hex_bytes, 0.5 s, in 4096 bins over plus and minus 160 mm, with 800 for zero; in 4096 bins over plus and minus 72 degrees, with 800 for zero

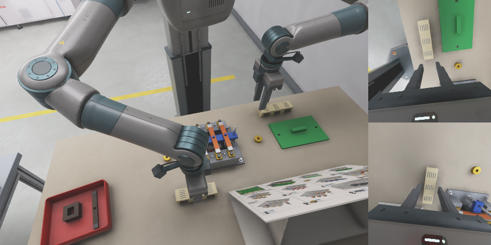R -20 624 232, 0 100 0, -17 0 99, 56. L 247 594 562, 0 100 0, 17 0 -99, 42. Base. Camera 676, -7 78 63, 100 9 0

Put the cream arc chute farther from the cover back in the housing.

7FD7F987B8008008008F8800800800800800800AC6800800800
